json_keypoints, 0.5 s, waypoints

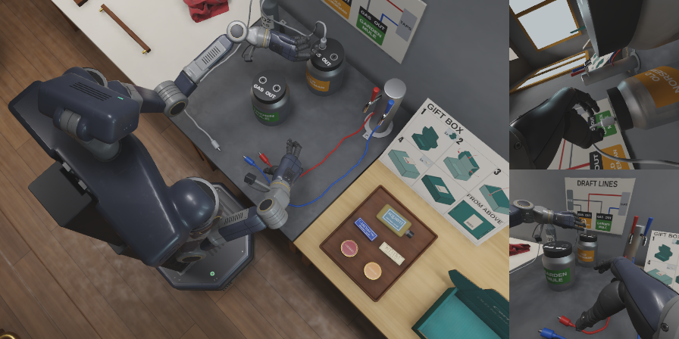R 371 -194 192, 21 58 -79, 97 -1 26, 96, tips 15 -12 123, 23 106 124, 6 106 125, -10 40 67, -21 39 60. L 699 -11 244, 91 -29 -30, 26 96 -12, 31, tips 15 -24 124, 24 -70 125, 6 -70 126, -10 -40 66, -21 -39 59. Base. Camera 89 -535 1556, 14 26 -96, 71 -70 -8
{"right": {"points": [345.4, -262.6, 286.7, 315.0, -193.2, 177.1, 427.1, -193.9, 206.9], "thumb": [15.0, -12.3, 123.0], "index": [23.2, 105.6, 124.3], "middle": [5.9, 106.3, 125.3], "ring": [-10.2, 39.8, 66.7], "little": [-21.3, 39.2, 59.7]}, "left": {"points": [590.3, 23.4, 280.3, 706.0, 13.5, 240.7, 692.4, -35.7, 246.8], "thumb": [14.9, -23.7, 124.0], "index": [24.2, -69.7, 125.3], "middle": [6.2, -70.4, 125.6], "ring": [-9.8, -40.0, 65.7], "little": [-21.3, -39.4, 59.2]}, "base": [0.0, 0.0, 0.000]}

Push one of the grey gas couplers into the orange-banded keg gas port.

{"right": {"points": [345.3, -262.9, 286.5, 315.0, -193.4, 176.9, 427.1, -194.1, 206.9], "thumb": [14.9, -12.0, 123.1], "index": [23.3, 105.6, 124.3], "middle": [6.0, 106.3, 125.3], "ring": [-9.6, 39.8, 67.2], "little": [-21.5, 38.8, 59.8]}, "left": {"points": [591.0, 6.6, 326.1, 694.3, 6.1, 261.8, 692.2, -33.1, 271.4], "thumb": [14.5, -26.2, 124.1], "index": [23.4, -67.7, 125.8], "middle": [6.2, -67.4, 125.3], "ring": [-9.8, -39.9, 66.4], "little": [-21.5, -39.3, 59.9]}, "base": [0.0, -0.1, 0.000]}
